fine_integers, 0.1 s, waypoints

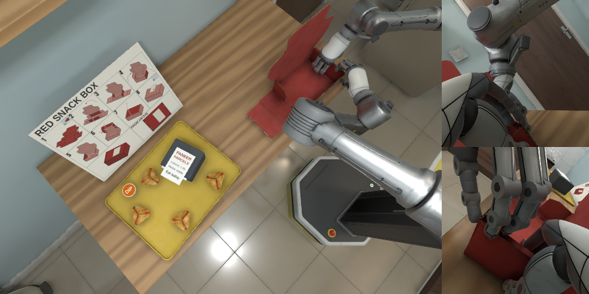R 567 -148 18, 0 1 -100, 5 100 1, 8, tips 17 39 133, 24 62 134, 6 65 134, -12 62 132. L 487 -138 75, 49 -31 -81, -68 44 -59, 31, tips 15 -28 134, 25 -74 135, 7 -76 135, -11 -74 131. Base. Camera 460 568 939, 18 -18 -97, -71 -71 0
56717,-14833,1790,714,31398,92,772,1683,3947,13295,2411,6214,13441,632,6464,13423,-1159,6239,13171,48736,-13797,7482,-13058,24020,-7732,3078,1480,-2780,13431,2463,-7364,13499,653,-7593,13518,-1127,-7427,13115,0,0,0

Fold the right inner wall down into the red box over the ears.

56734,-14877,1354,680,31404,79,499,1717,4221,13240,2464,6325,13489,634,6461,13407,-1159,6218,13137,48809,-13676,5567,-13256,24423,-7114,1641,1524,-2810,13466,2453,-7301,13585,620,-5273,13056,-1128,-7423,13118,9,-18,-6
